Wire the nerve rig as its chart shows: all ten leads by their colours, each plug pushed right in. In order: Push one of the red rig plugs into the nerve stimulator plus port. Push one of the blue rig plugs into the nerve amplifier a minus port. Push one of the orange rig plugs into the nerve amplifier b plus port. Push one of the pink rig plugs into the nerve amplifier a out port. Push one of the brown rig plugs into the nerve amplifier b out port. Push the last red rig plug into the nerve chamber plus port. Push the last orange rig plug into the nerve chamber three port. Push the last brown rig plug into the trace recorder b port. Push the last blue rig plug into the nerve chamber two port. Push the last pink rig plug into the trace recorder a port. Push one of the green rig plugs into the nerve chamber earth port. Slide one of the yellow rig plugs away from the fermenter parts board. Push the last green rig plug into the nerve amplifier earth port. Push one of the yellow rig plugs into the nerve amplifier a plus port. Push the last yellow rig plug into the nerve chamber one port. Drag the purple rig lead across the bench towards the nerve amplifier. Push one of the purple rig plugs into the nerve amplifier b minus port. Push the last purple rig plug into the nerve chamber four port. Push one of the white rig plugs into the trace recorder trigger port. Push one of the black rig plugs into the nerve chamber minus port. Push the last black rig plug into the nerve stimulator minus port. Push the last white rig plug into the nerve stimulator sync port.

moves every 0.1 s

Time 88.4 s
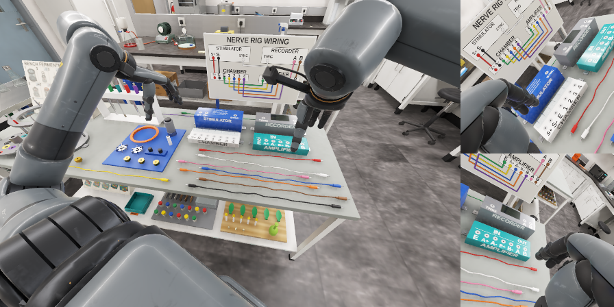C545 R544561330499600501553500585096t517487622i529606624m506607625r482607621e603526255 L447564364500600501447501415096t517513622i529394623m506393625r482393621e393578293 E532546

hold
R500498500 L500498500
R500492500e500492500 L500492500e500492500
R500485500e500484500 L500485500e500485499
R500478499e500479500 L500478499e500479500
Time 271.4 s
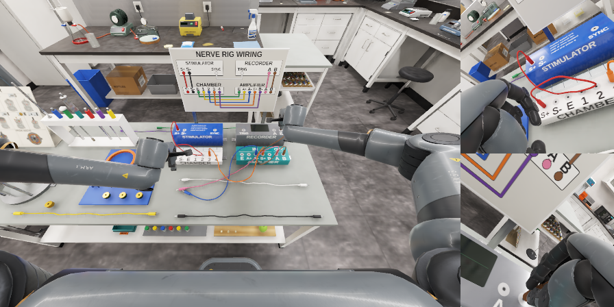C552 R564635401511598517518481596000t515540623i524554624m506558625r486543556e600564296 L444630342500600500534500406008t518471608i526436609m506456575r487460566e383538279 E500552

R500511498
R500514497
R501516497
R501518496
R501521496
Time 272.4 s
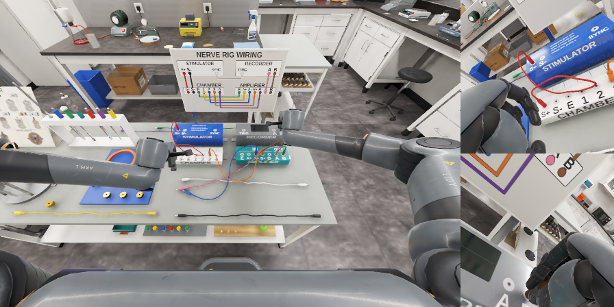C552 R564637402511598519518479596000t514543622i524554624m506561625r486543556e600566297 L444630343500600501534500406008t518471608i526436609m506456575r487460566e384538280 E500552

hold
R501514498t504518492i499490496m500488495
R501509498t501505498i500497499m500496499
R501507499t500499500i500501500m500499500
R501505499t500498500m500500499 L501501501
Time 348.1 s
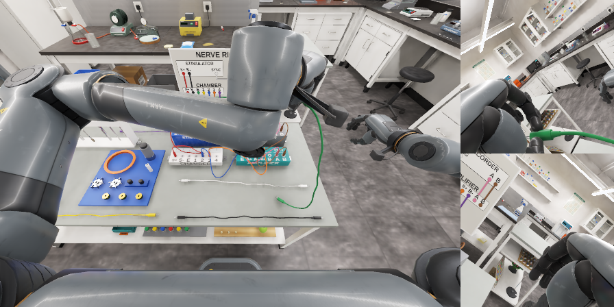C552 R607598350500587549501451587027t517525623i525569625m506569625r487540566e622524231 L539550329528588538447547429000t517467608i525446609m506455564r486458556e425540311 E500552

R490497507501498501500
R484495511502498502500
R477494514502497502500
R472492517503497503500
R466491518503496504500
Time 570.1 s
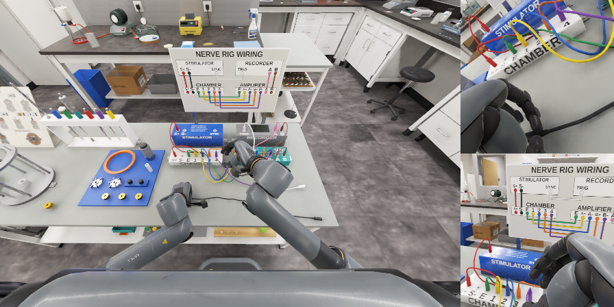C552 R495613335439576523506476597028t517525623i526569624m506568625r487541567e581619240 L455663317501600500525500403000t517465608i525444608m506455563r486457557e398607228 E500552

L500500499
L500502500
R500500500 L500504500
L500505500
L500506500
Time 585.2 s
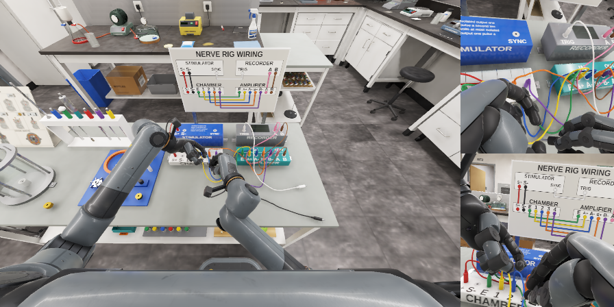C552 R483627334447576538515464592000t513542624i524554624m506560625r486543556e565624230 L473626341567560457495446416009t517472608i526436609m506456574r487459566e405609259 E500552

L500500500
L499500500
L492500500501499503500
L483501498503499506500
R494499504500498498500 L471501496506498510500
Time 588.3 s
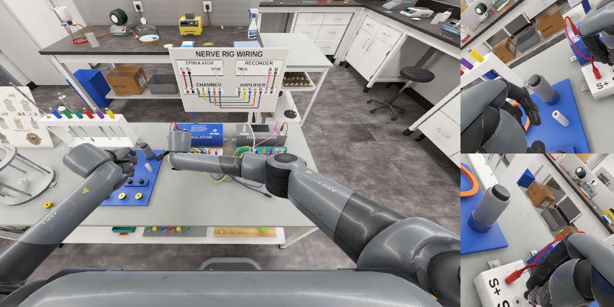C552 R440644368500599514448488584000t513542624i524554624m506560625r486543556e533585300 L405630335500600500533500406009t517471608i526436609m506456574r487459566e384592226 E500552

R500506498e501496502
R501505500e500496502
R501505501e499496502
R501505501e498496502
R500505500e498497501
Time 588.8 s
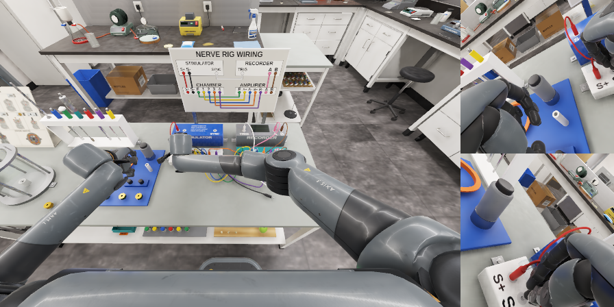C552 R440647368501599514448488584000t513542624i524554624m506560625r486543556e533583301 L406630335500600500533500406009t517471608i526436609m506456574r487460566e384592226 E500552

R500505499e499497501
Re500498501
R501503499
hold
hold
R501505499
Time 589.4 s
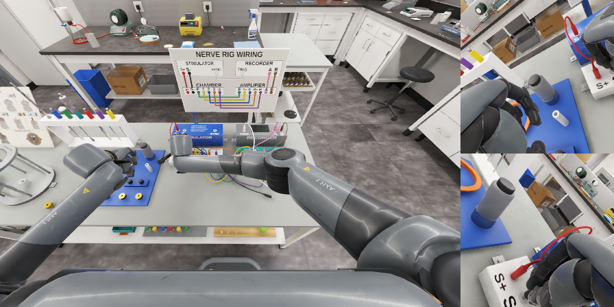C552 R440648369500599515448488584000t513542624i524554624m506560625r486543556e533582302 L405630335500600500533500406009t517471608i526436609m506456574r487460566e384592226 E500552

R501507499e499498501
R501509499e499496502
R502508499e499497502
R502510498e499499500
R502512498e499499500
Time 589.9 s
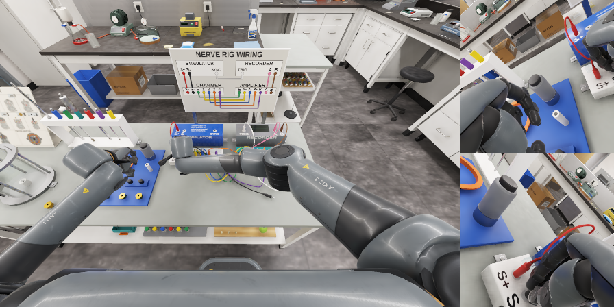C552 R440650369500599515448487584000t513543624i524554624m506561625r486543556e532581303 L405630335500600500533500406009t517471608i526436609m506456574r487460566e384592226 E500552

R503513499e498499500
R503513499e498500499
R501512500e496499499
Re496498500
R500510500
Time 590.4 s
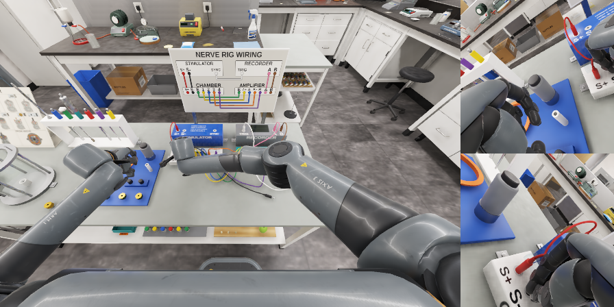C552 R441651369500599516448487584000t512546622i524548621m506563626r486543556e531579304 L405630335500600500533500406009t517471608i526436609m506456574r487460566e384592227 E500552

hold
hold
R500503500t508523489i500496498m500482492r500500501
R500498500t506507496i501506501m500491496r500498504
R499497501t503486501i502517503m500502498r500497509
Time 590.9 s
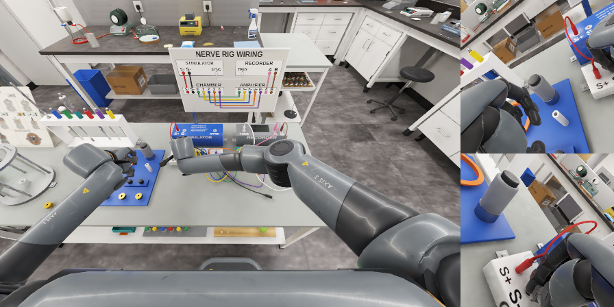C552 R441651368501599514448488584000t513545622i524549621m506564626r487542559e533578304 L406630335500600500533500406009t517471608i526436609m506456574r487460566e384592226 E500552

R500495500t502480501i501516503m500505499r500499507
R500486499t503482502i502518504m500505499r500500507
R501476500t502489501i502518503m500502499r500500505
R505465498500503501500t502496500i501513501r500499503
R511457495500506501500i501509501m500499500r500499500e522478514
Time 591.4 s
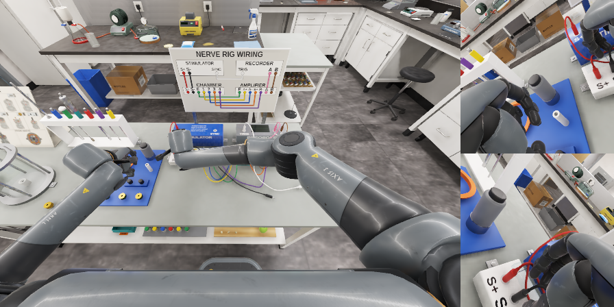C552 R443639367500599514450487586030t517525624i526573625m506570624r487540568e537574307 L406630335500600500533500406009t517471608i526436609m506456574r487460566e384592226 E500552

R521460488500511501500i500501500m500499500r500500499e527480513
R530468482499516501500i500495500r500500499
R535475480498518501500
R536480480497518501500
R538485479497518501500i500498500e527498501
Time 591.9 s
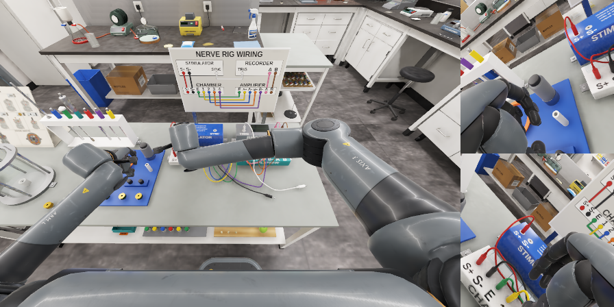C552 R459624357501599512478488597028t517525623i526569625m506569624r487540567e553568311 L405630335500600500533500406009t517471608i526436609m506456574r487460566e384592226 E500552

R541489478497519501500e527498500
R545495478498518500500
R547500478498517500500
R548505479497517500500
R548508479497516500500e533508490
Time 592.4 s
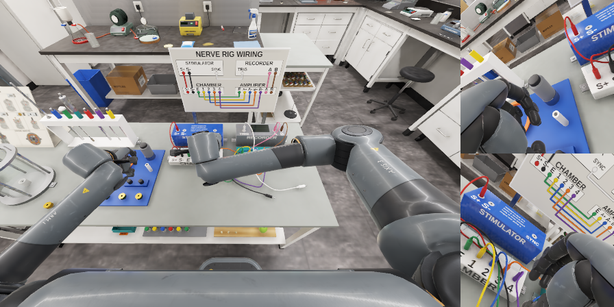C552 R481622347502600508507491599027t517525623i525568625m506569624r487540567e570571309 L405630335500600500533500406009t517471608i526436609m506456574r487459566e384592226 E500552

R548509479498515500500e533506488
R548509479498515500500e533507486
R549510479498516501500e533507483
R549510479498516501500e534506481
R549509479498516500500e533505479
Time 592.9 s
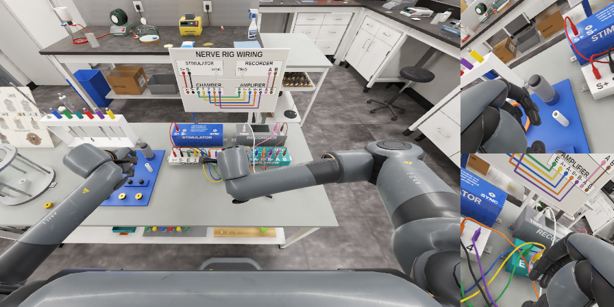C552 R509628335501600505537495593027t517525623i525568625m506569624r487540567e588574300 L405630335500600500533500406009t517471608i526436609m506456574r487460566e384592226 E500552

R549509479497515500500e533503477
R548509480498515500500e533500475
R548510482498516501500e532498473
R548510486498516501500e531495472
R545509488498514500500e528493473
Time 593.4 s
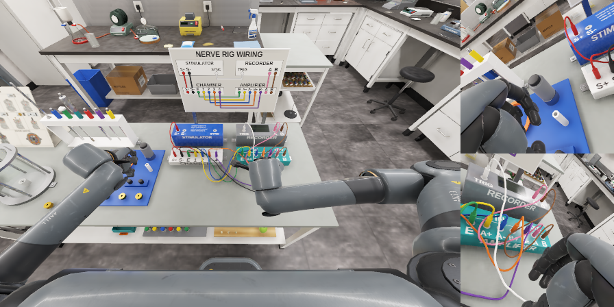C552 R535632325499600501561499579027t517525623i525568625m506569624r487540567e606573286 L405630335500600500533500406009t517471608i526436609m506456574r487460566e384592226 E500552

R534506485498510500500e520493478
R521503483499507500500e514495484
R509501488
hold
hold
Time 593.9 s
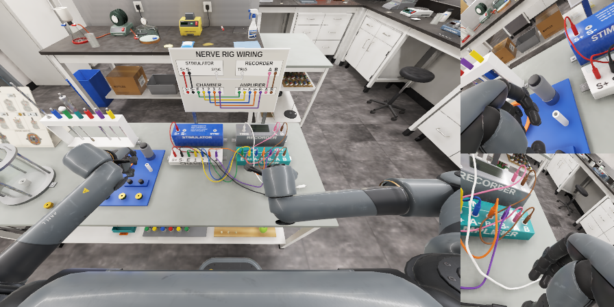C552 R543634320499600501568500574027t517525623i525568625m506569624r487540567e613571279 L405630335500600500533500406009t517471608i526436609m506456574r487460566e384592226 E500552

hold
Ri500501500
Rt500496501i501506501m500496498
Rt500485502i502517502m500484487
Rt500472501i503526501m500477470
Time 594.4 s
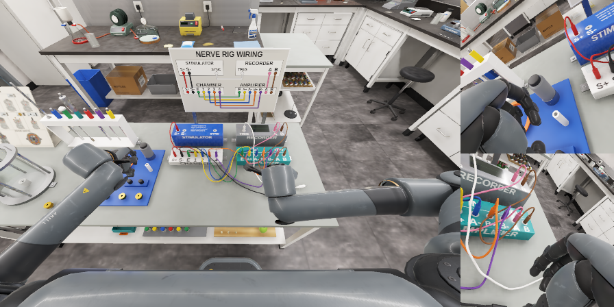C552 R543634320500600500568500574033t517520625i526576626m506562620r487540567e613571279 L405630335500600500533500406009t517471608i526436609m506456574r487460566e384592226 E500552

Rt500469498i502526498m500482460
Rt500477496i502519496m500492467
Rm500498485
Rm500499494
Ri500502500m500500497
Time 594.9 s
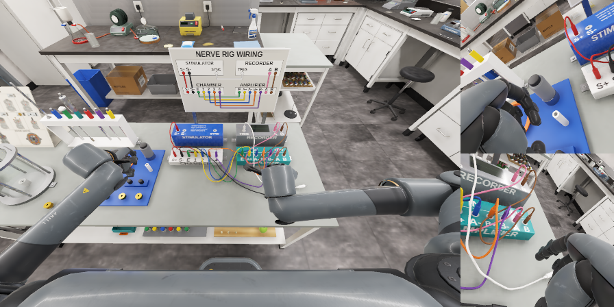C552 R543634320500600500568500574070t517487622i529605623m506543577r487540567e613571279 L405630335500600500533500406009t517471608i526436609m506456574r487460566e384592226 E500552

hold
hold
Li500500501
Lt500504504i500494508m500500507
Lt499517513i501480515m500495525
Lt499531515i503466514m500470544
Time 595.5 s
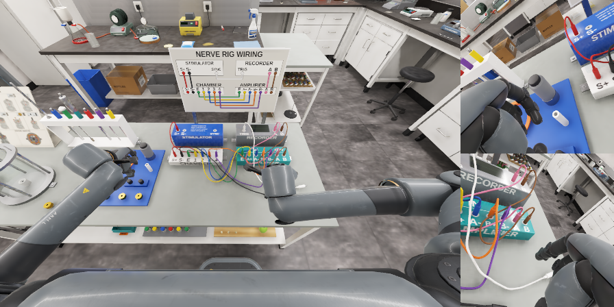C552 R543634320500600500568500574071t517487622i529606624m506544575r487540567e613571279 L405630335500600500533500406018t517477614i526427618m506456585r487460566e384592226 E500552

Lt500534509i503470506m500448540
Lt501524501i502480498m500449522
Lm500465505
Lt500505499m500483500
hold
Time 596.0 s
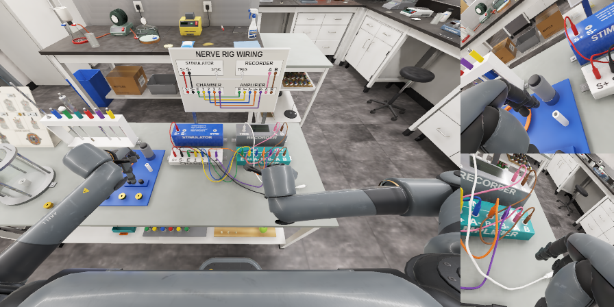C552 R543634320500600500568500574071t517487622i529606624m506544575r487540567e613571279 L405630335500600500533500406096t517512622i529397624m506395625r487460566e384592226 E500552

hold
hold
hold
R501502502t500509502i500497501 L511498502501501499500t500493502i500502501m500503500
R501505504t500515502i499491502 L523496504502502497500t500487502i499508501m500509500
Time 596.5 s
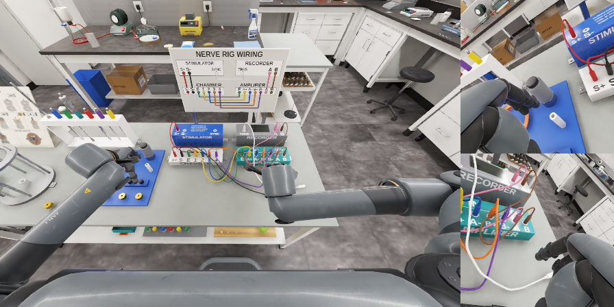C552 R543634320500600500568500574065t517492623i529604624m506544575r487540567e613571279 L409629335501600501532501405096t517510623i529398625m506395625r487460566e385592226 E500552

R500508507t500516497i499489501 L536494509504504494500t500486501i499511500m500511499
R500509508t500512494i499488500 L545493514505505492500i499510499m500511499
R500510508t500511488i499490495 L549493517505505492500t500495500i499509499m500512500
R500511506t500512487i499489489 L549493517505505492500i499511500m500513501
R500511502t500511491i499489485 L550493514505505492500t500497498i499513500m500512500
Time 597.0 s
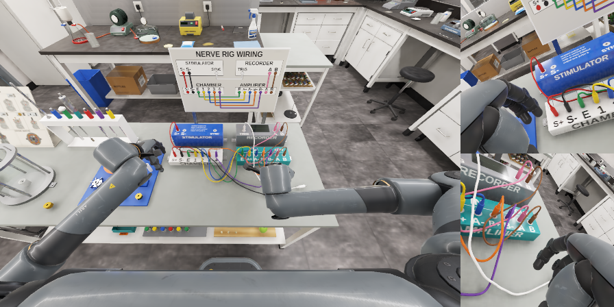C552 R543639324500600500568500574035t517513612i527584620m506544575r487540567e611573280 L431626342514599508525504403067t517497624i527414625m506413625r487460566e389600236 E500552

R500512497t500510495i499490489 L550492512505505492500t500491500i499512500m500512500
R500512493t500509498i499490494 L551492509506505491500t500488500i499512500m500512500
R500511492t500505499i499490498 L551492507506505491500t500489500i500505500m500511500e516513515
R500510492i499492500 L551492505506505491500t500490500i500505500m500505500
R500511492t500503500 L551492503506506491500t500490500m500504500
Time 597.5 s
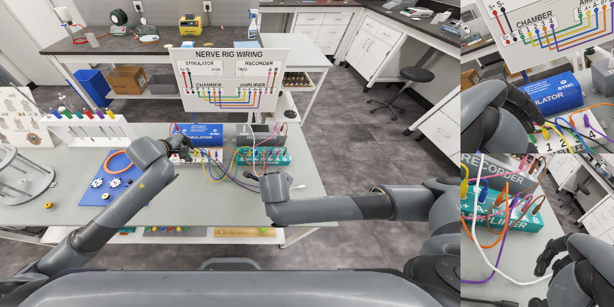C552 R543646321500600500568500574014t517525607i526567609m506544575r487540567e611576278 L462622348531593517517512402035t517481624i526430625m506430625r487460566e399608245 E500552

R500512495t500500501i500500501 L552493500505506491500t500499500i500503500
R500513498t501501499i500495498m500500499r500500499 L552493497505505491500t500494499i500505499m500506499r500500498
R500514499t500499500i500497500e497503502 L551492494506505491500t500497500i500501500m500501500r500500501
R500513500t500502500i500499500 L551493491506505491500t500494499i500502500m500502499r500501500
R500513500t500507498i499494498m500500498r500500499 L550493489505505491500t500499500i500498500m500498500r500500501e522511502
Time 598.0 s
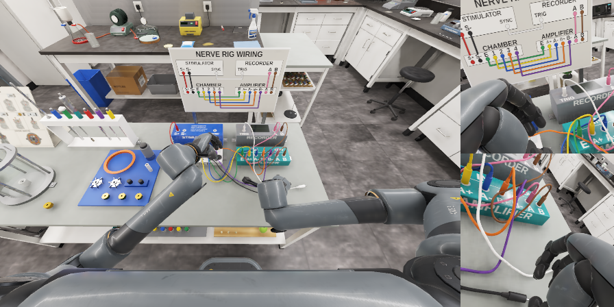C552 R543653320500600500568500574011t517526608i526564609m506544574r487540566e610579278 L490618345548585522509519402024t517474623i525433624m506434624r487460566e411616249 E500552

R500513500t500502500i500500501m500500501r500500501 L550493487505505492500i500498500e521510501
R500513500t500502499i500498499m500500501r500500501 L550493487506505492500
R500513500t500499501i500503501 L548493490505505491500
R500511499 L540494495504505493500
R500508500 L529496499503503495500
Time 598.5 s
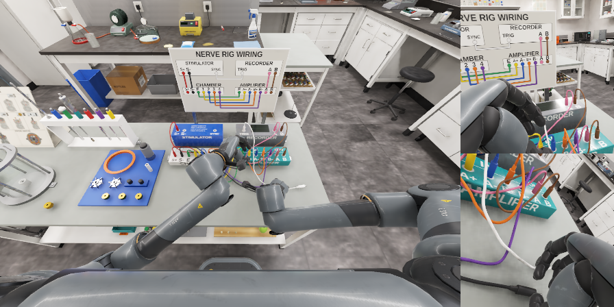C552 R543660320500600500568500574008t517529607i525563609m506544575r487540567e608582278 L515614341560576524504527404027t517475623i525431624m506432624r487460567e424620250 E500552

L515498500502502497500
hold
hold
hold
hold
hold
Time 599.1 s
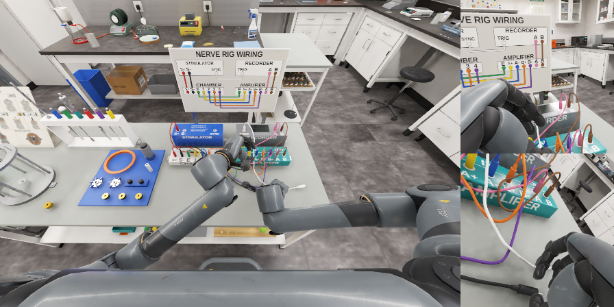C552 R543660320500600500568500574008t517529607i525564609m506544575r487540567e608582278 L517614341562575524503528404027t517475623i525431624m506432624r487460567e426621251 E500552

R501501500
R502503500
R503504501500499500500
R504505501
R503505501
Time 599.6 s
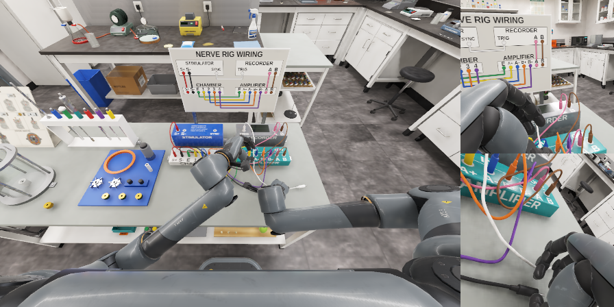C552 R544662320499600500567500574008t517529607i525564609m506544575r487540567e609582277 L517614341562575524503528404027t517475623i525431624m506432624r487460567e426621251 E500552

R502505500
R500505500
R500506500
R500506500
R500505500
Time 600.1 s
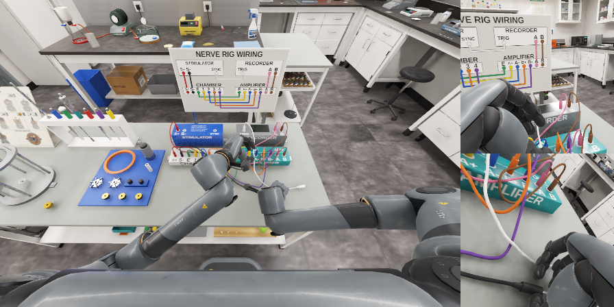C552 R544665320500600500567500574008t517529607i525564609m506544575r487540567e608583277 L517614341562575524503528404027t517475623i525431624m506432624r487460567e426621251 E500552

R500505500
R500505500
R500500500
hold
hold
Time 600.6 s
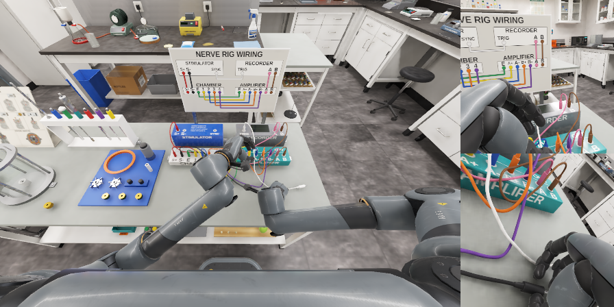C552 R544665320499600500567500574008t517529607i525564609m506544575r487540567e608584277 L517614341562575524503528404027t517475623i525431624m506432624r487460567e426621251 E500552

R500500500
hold
hold
hold
Rt500503500i500498500
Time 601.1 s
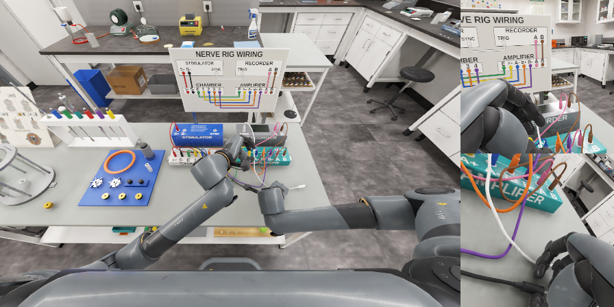C552 R544665320500600500567500574008t517529607i525564609m506544575r487540567e608584277 L517614341562575524503528404027t517475623i525431624m506432624r487460567e426621251 E500552

Rt500505500i500495500
hold
Ri500495500
Rt500502500i500495500
Ri500495500
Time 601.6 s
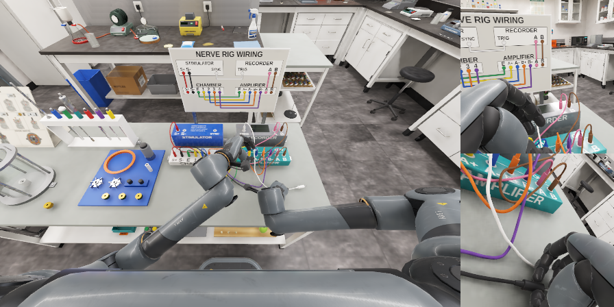C552 R544665321500600501567500574001t517534608i525558609m506544575r487540567e608584277 L517614341562575524503528404027t517475623i525431624m506432624r487460567e426621251 E500552

Rt500500499i500498499
Rt501503498i500495497m500500498r500500498
Rt501506498i500494497m500500497r500500497
Rm500500497r500500497
R500501499m500500497r500500497
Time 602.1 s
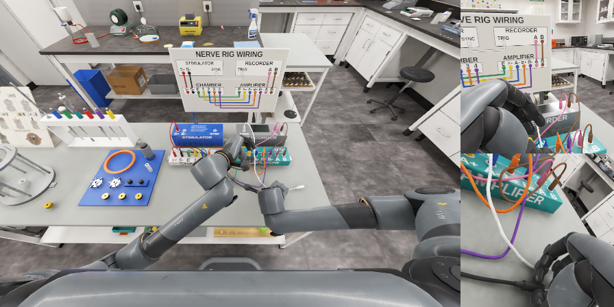C552 R544665321500600501567500574000t517534607i525556609m506544572r487540564e608584277 L517614341562575524503528404027t517475623i525431624m506432624r487460567e426621251 E500552

Rm500500497r500500497
Rt501505498i500494497m500500497r500500497
R500500500t501506498m500500497r500500497
R500491500t501509496i499491495m500500497r500500497
R500479500i499490495m500500497
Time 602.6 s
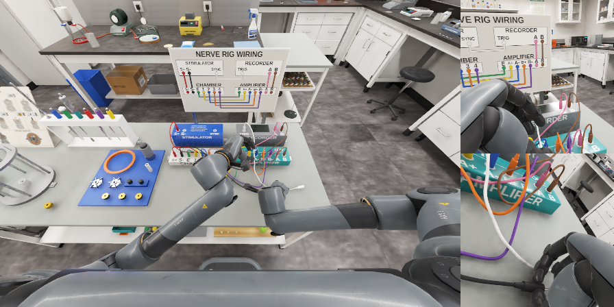C552 R544663320500600500567500574000t516535607i525556609m506544567r487540559e608583277 L517614341562575524503528404027t517475623i525431624m506432624r487460567e426621251 E500552

R498468502499497505500t502510496m500500497r500501498
R498463504497495510500
R498468509496493513500m500501498r500501499e520466491
R497477513495492515500
R496483513495491517500r500501499
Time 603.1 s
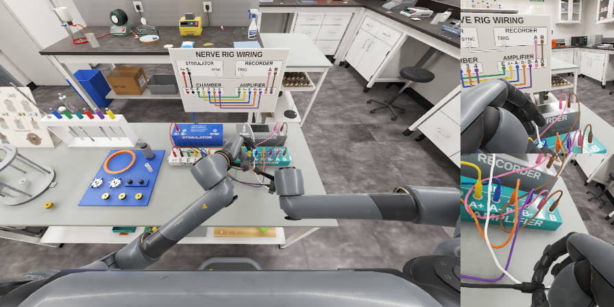C552 R543648324482598494558516580000t516535607i525556609m506545564r487541557e617570273 L517614341562575524503528404027t517475623i525431624m506432624r487460567e426621251 E500552

R496485509496491517500
R497486503496492517500
R496488498495492517500
R496489496495492517500
R497490497496492517500
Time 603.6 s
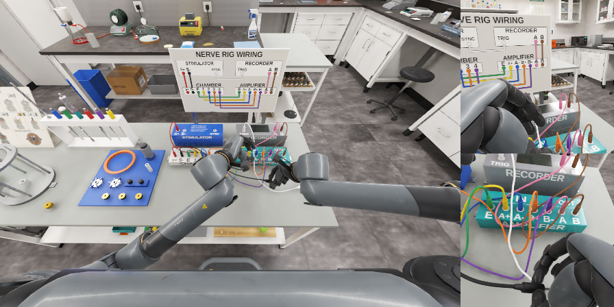C552 R539640324452585480534539585000t516535607i525556609m506545563r487542557e623557265 L517614341562575524503528404027t517475623i525431624m506432624r487460567e426621251 E500552

R497490499496491517500
R496490502495491517500 L500500499
R496490504495492517500 L504503493
R496491505496492516500 L509508485
R497492505497493513500 L516514476
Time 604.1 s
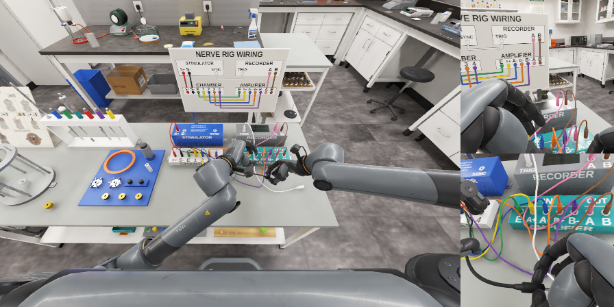C552 R536635325434567466508552585000t516535607i525556609m506545563r487542557e624549262 L519616337562575524503528404027t517475623i525431624m506432624r487460567e427622248 E500552

R498494503497495510500 L520517469
R499496501 L518515471
R499498500499499502500 L514511478
L508507487
R499500500500500500500
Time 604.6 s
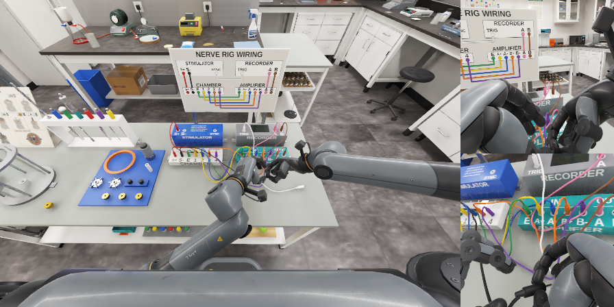C552 R535633326430559461499554584000t514536607i525555609m506545563r487542557e624549264 L527622325562575524503528404026t516474623i525431624m506432624r487460567e432623237 E500552

Lt501501501
hold
Lt501502501
R499500499
L501500500
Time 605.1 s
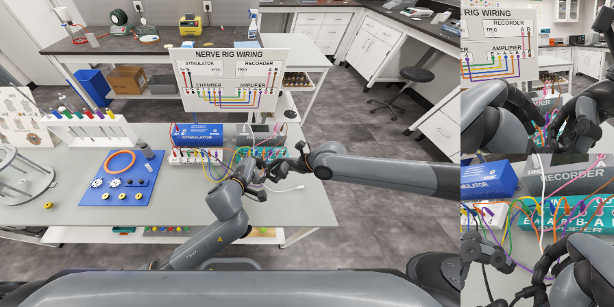C552 R535633326430560461499554584000t514536607i525555609m506545563r487542557e624549264 L527622325562575524503528404026t517474624i525431624m506432624r487460567e432623237 E500552

Lt501502500
hold
Rt506509495i499491494r500501500 Lt501502500
hold
hold
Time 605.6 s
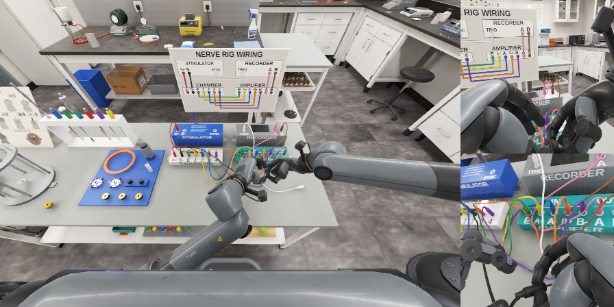C552 R535633326430560461499554584000t514536607i525555609m506545563r486543557e624549264 L527622325562575524503528404027t517475624i525431624m506432624r487460567e432623237 E500552

hold
hold
hold
hold
hold
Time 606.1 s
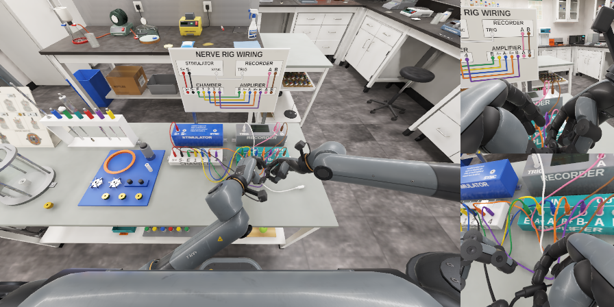C552 R535633326430560461499554584000t514536607i525555608m506545563r486543557e624549264 L527622325562575524503528404027t517475623i525431624m506432624r487460567e432623237 E500552

hold
hold
hold
hold
L503503498504496502500e506501493
